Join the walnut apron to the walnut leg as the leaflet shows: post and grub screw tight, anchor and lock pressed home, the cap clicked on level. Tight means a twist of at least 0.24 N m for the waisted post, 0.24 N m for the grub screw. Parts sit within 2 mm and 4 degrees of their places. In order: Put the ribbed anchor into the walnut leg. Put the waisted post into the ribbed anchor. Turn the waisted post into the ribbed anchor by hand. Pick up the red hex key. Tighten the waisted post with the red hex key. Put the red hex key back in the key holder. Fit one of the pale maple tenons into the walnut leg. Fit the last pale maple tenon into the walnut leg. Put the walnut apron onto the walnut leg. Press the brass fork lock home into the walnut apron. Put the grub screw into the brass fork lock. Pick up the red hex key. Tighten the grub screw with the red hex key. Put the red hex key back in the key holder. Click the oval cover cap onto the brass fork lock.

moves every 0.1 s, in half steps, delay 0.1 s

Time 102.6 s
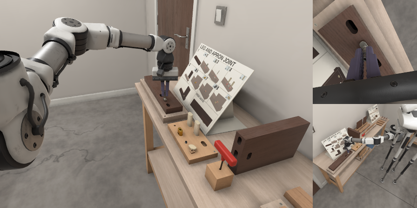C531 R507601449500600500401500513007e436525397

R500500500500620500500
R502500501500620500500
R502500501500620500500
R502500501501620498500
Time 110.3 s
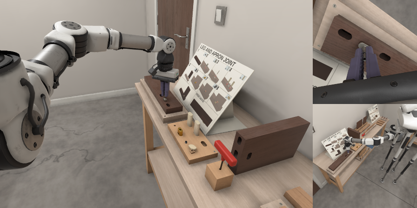C531 R507601449500600500423500564006e436527397

R500498500501622498500
R500498500500624500500
R500498500500624500500
R500498500500624500500
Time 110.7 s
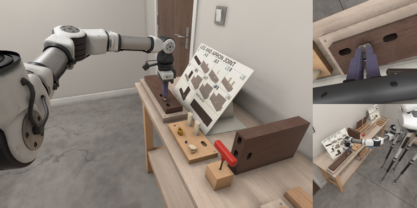C531 R507601449500600500490500600006e435529397

R500498500500624500500
R500498500500624500500
R500498500500624500500
R500498500501624498500
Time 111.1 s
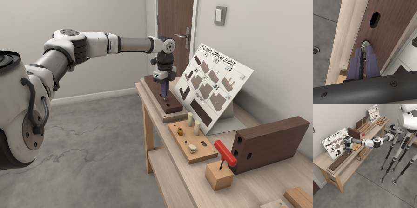C531 R507601449500600500579500561006e434532398

R502498501501624498500
R502498501500624500500
R502498501500624500500
R502498501501622498500
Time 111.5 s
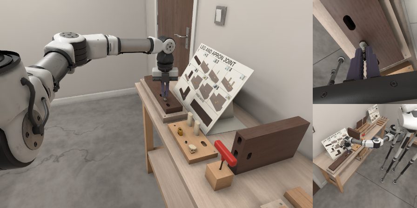C531 R507601449500600500597500477006e434534398

R502498501501614498500
R502498501501574498500
R502498501500530500500
hold
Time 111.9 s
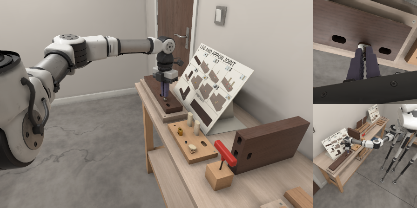C531 R507601449500600500571500430006e434535398

hold
R502498501501500498510
hold
hold
hold
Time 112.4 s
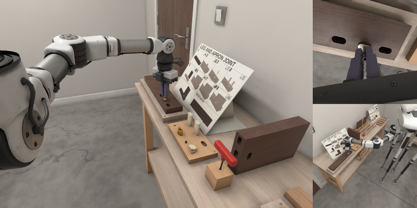C531 R507601449500600500570500429006e433535398

hold
R500502500500498500500
R500502500500490500500
R500502500500450500500
